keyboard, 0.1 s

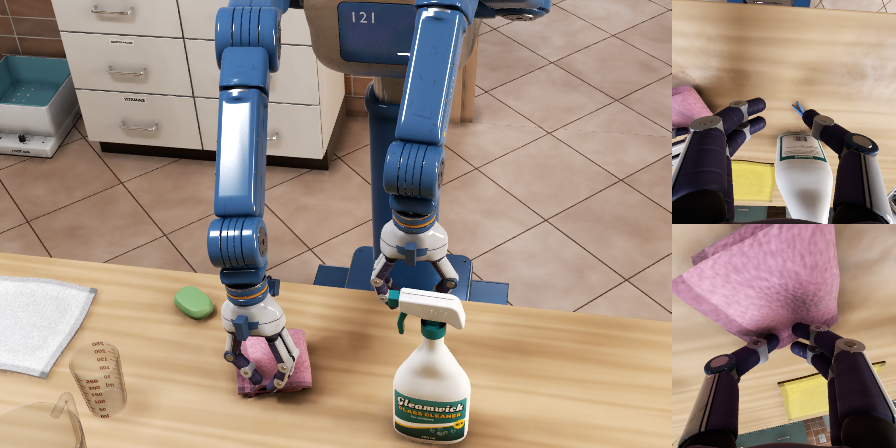R -157 1084 904, 8 97 -21, 95 -13 -28, 12, tips 0 -14 144, 12 17 146, -12 15 146. L 68 987 967, 0 100 0, 98 0 -19, 40, tips 0 30 145, 12 -28 147, -12 -28 147. Camera 1113, -3 66 75, 100 5 0

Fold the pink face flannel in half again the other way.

R> r1 w1 i1 j3 z2 L> x1
